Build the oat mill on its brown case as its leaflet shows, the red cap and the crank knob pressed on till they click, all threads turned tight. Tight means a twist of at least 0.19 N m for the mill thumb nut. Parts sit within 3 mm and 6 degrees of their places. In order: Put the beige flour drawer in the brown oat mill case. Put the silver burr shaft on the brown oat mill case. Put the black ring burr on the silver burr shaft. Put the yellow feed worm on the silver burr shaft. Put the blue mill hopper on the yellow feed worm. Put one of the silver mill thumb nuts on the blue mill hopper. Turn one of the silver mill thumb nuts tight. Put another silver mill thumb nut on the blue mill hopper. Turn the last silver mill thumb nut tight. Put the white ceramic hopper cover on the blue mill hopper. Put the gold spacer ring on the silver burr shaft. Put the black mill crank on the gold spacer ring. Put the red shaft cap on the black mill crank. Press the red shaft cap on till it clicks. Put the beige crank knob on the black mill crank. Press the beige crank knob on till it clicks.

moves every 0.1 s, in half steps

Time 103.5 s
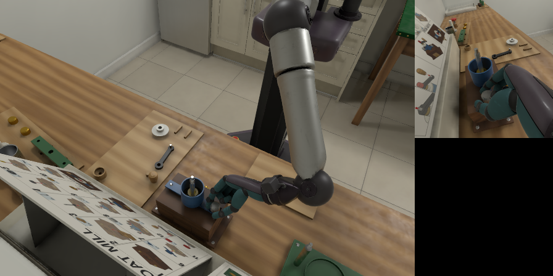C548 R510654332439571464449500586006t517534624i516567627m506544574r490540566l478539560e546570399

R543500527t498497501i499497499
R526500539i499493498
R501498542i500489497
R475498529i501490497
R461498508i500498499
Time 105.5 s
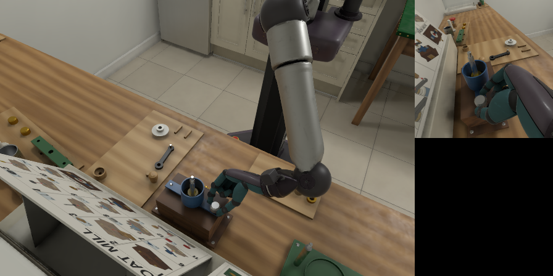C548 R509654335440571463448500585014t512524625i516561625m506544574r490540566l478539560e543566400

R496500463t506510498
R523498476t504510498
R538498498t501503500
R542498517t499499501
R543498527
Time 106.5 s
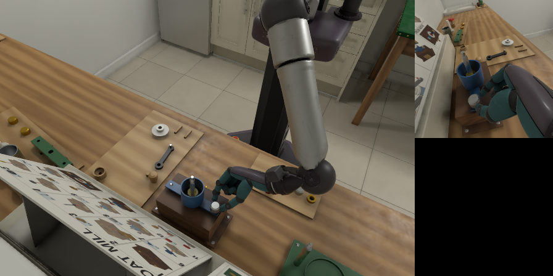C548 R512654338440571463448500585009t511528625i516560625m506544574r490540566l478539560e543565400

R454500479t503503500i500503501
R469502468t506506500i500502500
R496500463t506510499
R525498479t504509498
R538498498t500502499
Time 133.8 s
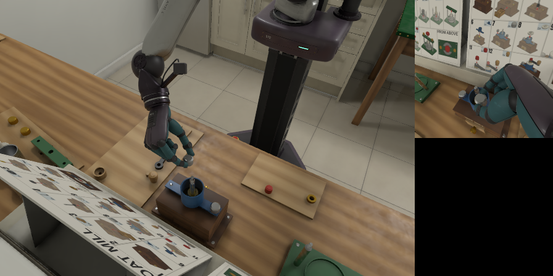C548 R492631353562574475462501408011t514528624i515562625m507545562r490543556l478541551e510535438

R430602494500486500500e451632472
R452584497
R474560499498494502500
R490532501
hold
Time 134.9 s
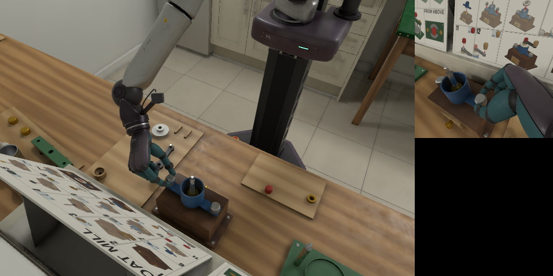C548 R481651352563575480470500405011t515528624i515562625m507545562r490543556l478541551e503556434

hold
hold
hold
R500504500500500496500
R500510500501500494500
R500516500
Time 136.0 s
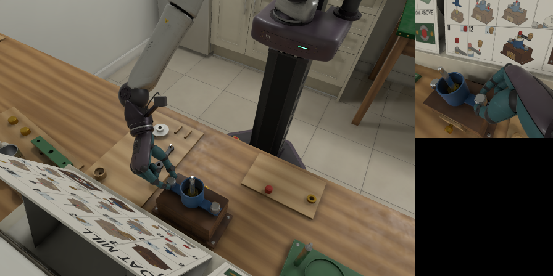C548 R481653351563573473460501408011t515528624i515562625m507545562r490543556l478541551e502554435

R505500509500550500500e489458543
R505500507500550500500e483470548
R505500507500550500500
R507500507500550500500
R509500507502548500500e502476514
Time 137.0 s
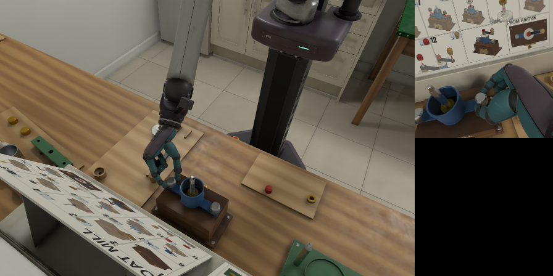C548 R481653352537573442415502447013t515527624i515565626m507545562r490543556l478541551e503542441

R493498507498480500500
R489498511496470500500t500499500
R486498515496466502500i500499499
R484498516494464499500
R490500515496468500500
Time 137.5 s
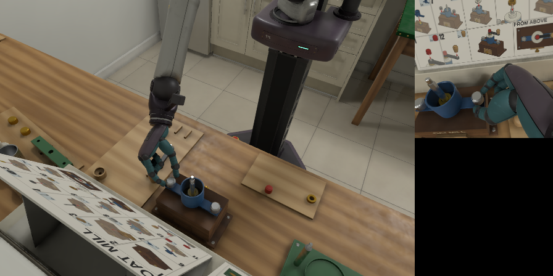C548 R480653354546572448424500435016t515524625i515566625m507545562r490543556l478541551e496548450

R495500511498474498500t500501500i500502501m500499505r500498503l501498502
R501500508m500498507r500498506l500498505
R502498504500492500500i500502500m500499508r500498506l501498505
Rm500500504r500500503l500500503
Rm500501503r500500502l500500502
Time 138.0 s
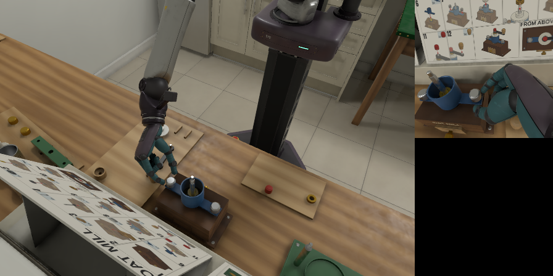C548 R479653356553571454434500425015t516525625i515568625m507544570r490540562l479539556e496550449

Rm500500502r500500502l500500502
hold
R498500498t499506500i500496500m499500503r500500503l501500502
R489500487
R485500476i500496500
R498498468t500502499
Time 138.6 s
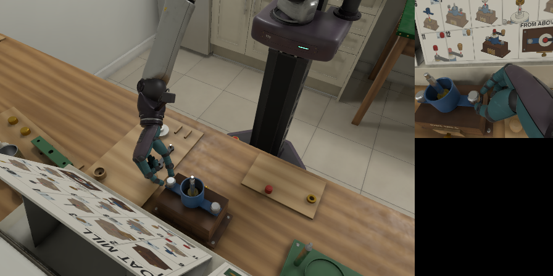C548 R478653354553571454435500424008t515531625i515565625m506544574r490540566l479539559e497551447

R518498468t501507498i501493498m500500499r500500499l500500499
R532498467m500500497r500500497l500500498e504508486
R542500470
R550500487m500500497r500500497l500501498
R547500507t509513498m500500498r500501498l500501498
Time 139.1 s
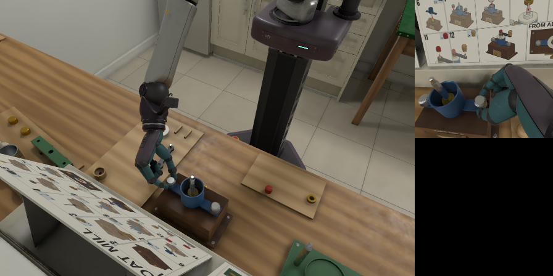C548 R482653350553571454435500424012t509525625i516559624m506544571r490540563l479539557e498551445

R519498526t505514497i500497499m500500498r500501498
R492498539t502508498m500500497r500501498l500500498
R472498539t501505499i500496499r500500497l500501498
R460500536t501504499i501491497m500500497r500500497l501501498
R452500517t500504499i501486496m500500497r500501498l500501498
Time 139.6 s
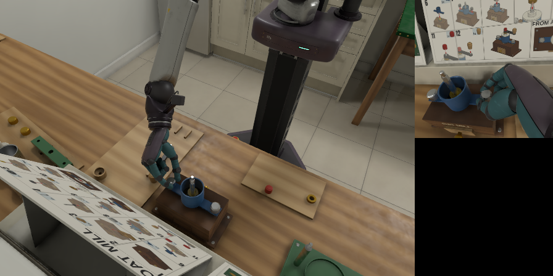C548 R484653353554570454436499424003t517538623i516568626m506544567r490541559l478541554e497550448

R452500497502502500500t499507498i501482495
R474500481t499512496m500500498r499501499l500500499e504516478
R508498467i501491498r499501498l500500499
R530500461t501494501i498509503m500500509r500498508l501498507
R546502465t504492502l501498507
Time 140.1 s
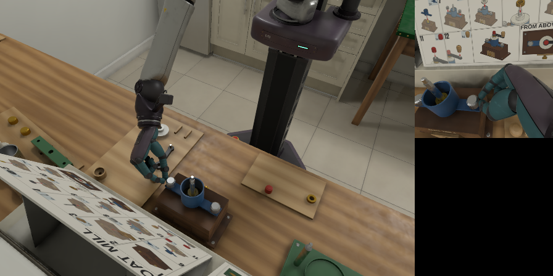C548 R477653352553571454434500425000t508540621i517554623m506544566r490542559l478540554e497551446

R558502484t507488504m500500508
R561502513t508484506m500500502
R545504527t512478507m500500501
R523504531t514470509
R507504527t516466510
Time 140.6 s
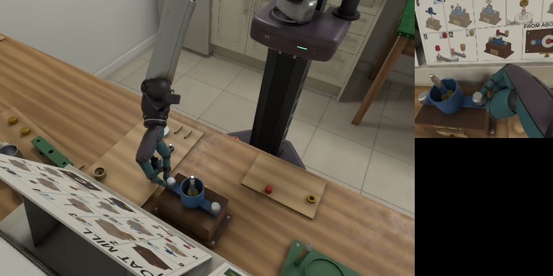C548 R481653354552572454434499425005t508536622i514568626m506544574r490540566l479539559e496549448

R488504519t516480504i501494499
R472506503t502503500i502489499
R470504485t496511498i501487498e502522478
R491502469t494512498i501489498
R514498465i500497499
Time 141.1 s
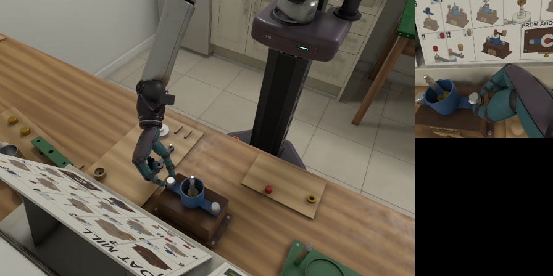C548 R478654353554571454435500424010t516526625i516559625m506544574r490540566l479539559e497551446

R530498467t499506499i500502500
R540500470t501509499i500504501
R545500489t503512499
R538500516t504514498i499502500
R514498536t503511498
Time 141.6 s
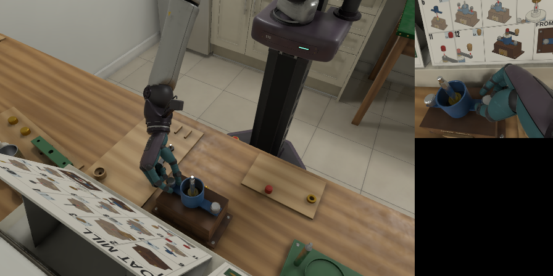C548 R484654349554571454435500424005t515532624i516562625m506544574r490540566l479539559e497551445

R489498541t501501499
R472498537t500497500i500499500e490502519
R460500532t499496501i500494499
R456500511t499497501i500489498
R465500488i501486498
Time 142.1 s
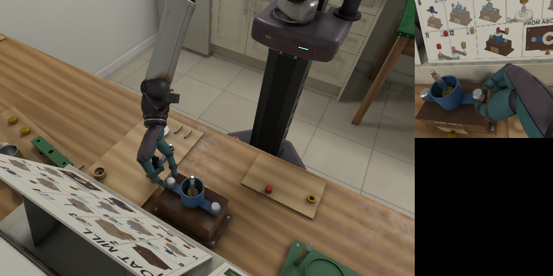C548 R480654355553571454435500424008t515532624i515567626m506544574r490540566l479539559e496550449

R490498467i501490498
R514500463i500499500
R532498465i500503500
R542500470t504505500
R549500489t508507499
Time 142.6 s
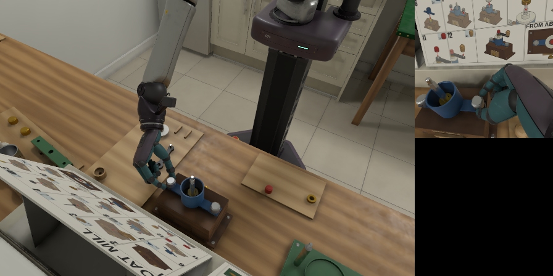C548 R480654350554571454435500424015t509522625i516561625m506544574r490540566l479539559e498551445

R543500513t509513498e489494527
R514498534t506511498
R490498539t500502500
R468498533t498498500i499500500
R458500530i499495499
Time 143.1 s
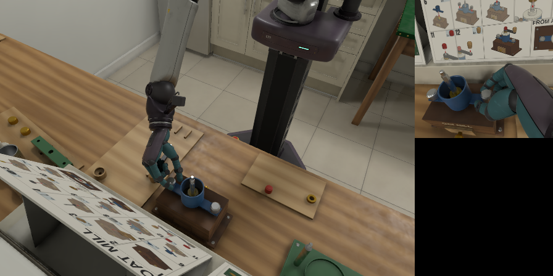C548 R484654352554571454435500424008t517534624i516570627m506544574r490540566l479539559e496550448

R465500524i500491498
Ri500489498
Ri501491498
hold
hold
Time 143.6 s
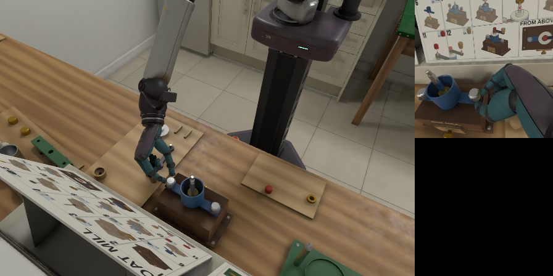C548 R479654356553571454435500424005t515532624i516560625m506544574r490540566l479539559e496550449

hold
R493496489i500498500
R485496476
R496496467i500499500
R514500467i499502501
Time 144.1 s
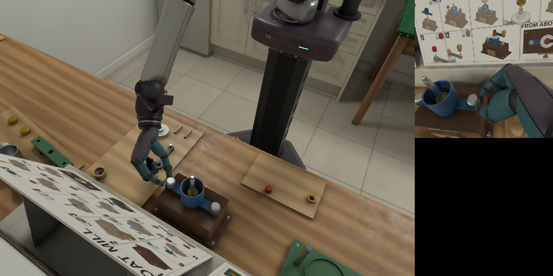C548 R477653352554571454435500424007t513529624i516559625m506544574r490540566l479539559e497551446

R530498467t500501500i499503500e504508486
R542500466t503504500i500503500
R552502484t506506500i500502500
R550502505t509511500
R521500530t507512499
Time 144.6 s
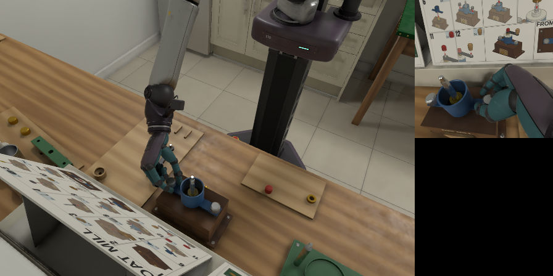C548 R485654350554571454435500424006t516532625i516562625m506544574r490540566l479539559e497551446

R493498542t501503500
R474498539t499499500
R464498534t498497500
R456500515i500492498
R461500492i500487498
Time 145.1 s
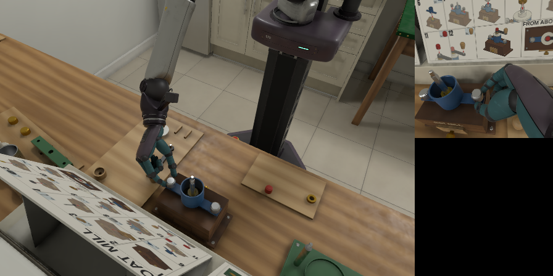C548 R480654355553571454435500424010t516532624i515569627m506544574r490540566l479539559e496550449

R485500470i500489498
R508498463i500497499e504514480
R528498465i500502500e504508486
R542500468t503504500
R550502485t506507500
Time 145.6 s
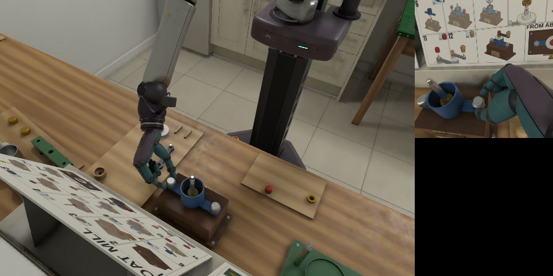C548 R481653350554571454435500424016t510522625i516561625m506544574r490540566l479539559e497551445

R549502507t508512499
R521500528t506512498
R496498540t501503499
R474498537t498498500
R462500536
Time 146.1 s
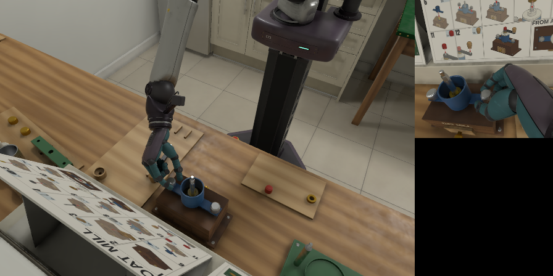C548 R484654352554571454435500424008t517533624i516569627m506544574r490540566l479539559e496550448

R454500517i499492498
R458500493i500488498
R485498470i501489498
R510498463i500498500e506512479
R530498465i500502500
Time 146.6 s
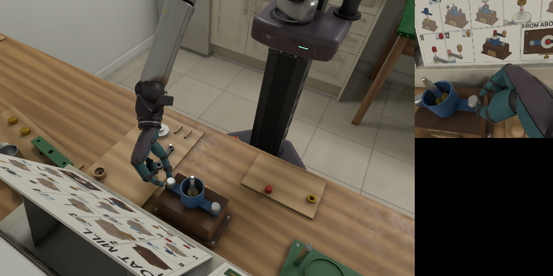C548 R477653352553571454435500424009t511528625i516560625m506544574r490540566l479539559e497551446

R542500468t503503500
R550502483t506506500
R548504505t508511499
R521500528t506512498
R495498542t501502499
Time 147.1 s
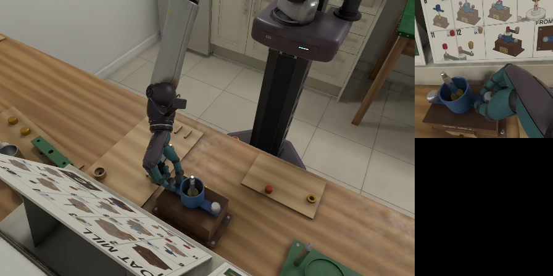C548 R485654351554571454435500424005t517534624i516564625m506544574r490540566l479539559e497551447

R474496539t499499500
R462500536t498497501
R454498515i499492499
R459500491t499499500i500487498
R485498470i501489498e505518474
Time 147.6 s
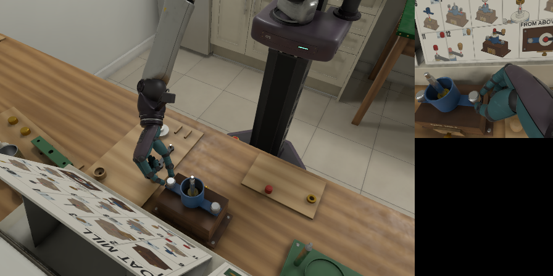C548 R478654354554571454435500424006t515531625i515561625m506544574r490540566l479539559e496551448

R510500463i500498500
R530498465i500502501
R540500468t503504500
R550502485t507507500i500502500
R547500507t508512499
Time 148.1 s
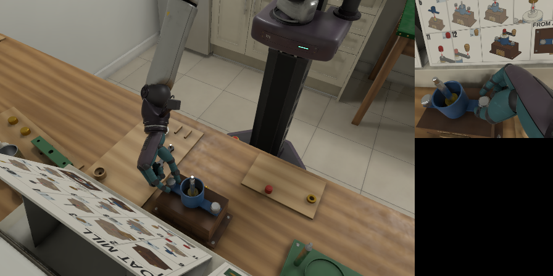C548 R483654349554571454435500424010t514527625i516562626m506544574r490540566l479539559e497552445

R521498530t506512498
R494496540t501503499
R470498535t499499500
R458500532t498497501i500496499
R463502526i499492498
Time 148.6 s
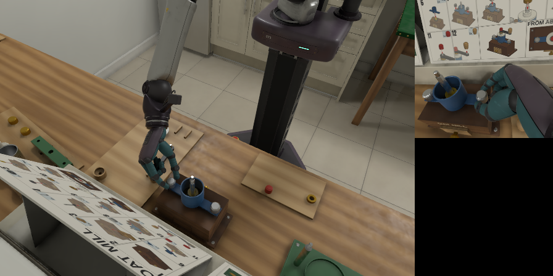C548 R481654354553571454435500424010t516532624i515570627m506544574r490540566l479539559e496550449

Rt499499500i500489498
Ri500490498
hold
Ri500496499
hold
R497498494i500498499
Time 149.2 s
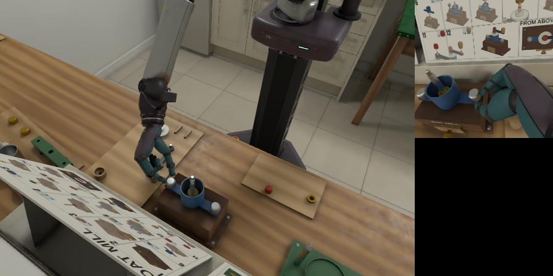C548 R479654356553571454435500424005t515532624i516560625m506544574r490540566l479539559e496550449

R488498483e502514486
R489500471i500499499
R504500468i499501500
R522500468i499503501
R536500466i499503501
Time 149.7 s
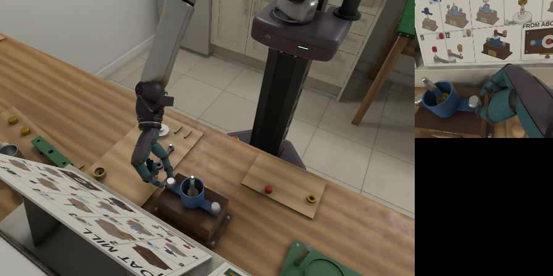C548 R478654352553571454435500424011t510526625i516560625m506544574r490540566l479539559e497552446

R547500475t504506500
R551500496t508510499
R534498520t508514498i500501500
R506498539t503507498
R483498540t499500500e489496527
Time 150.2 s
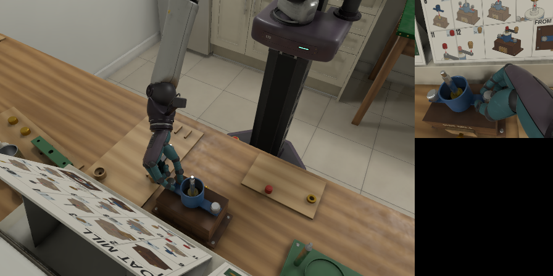C548 R485654352554571454435500424005t517535623i515566626m506544574r490540566l479539559e496551448

R468500539t498497501i500498500
R459500526
R453500505i500489498
R472500479i500487497
R498500466
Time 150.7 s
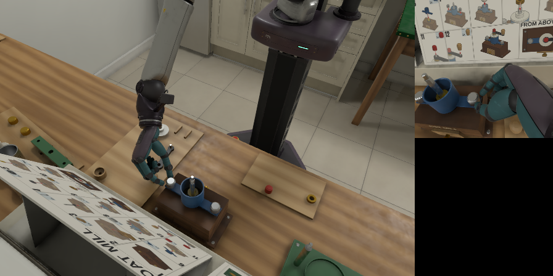C548 R477654353554571454435500424006t515530625i516560625m506544574r490540566l479539559e496552448

R520500464i500501500
R536498466
R545498475t505505499
R551500496t507509499e492498519
R534500520t507513498
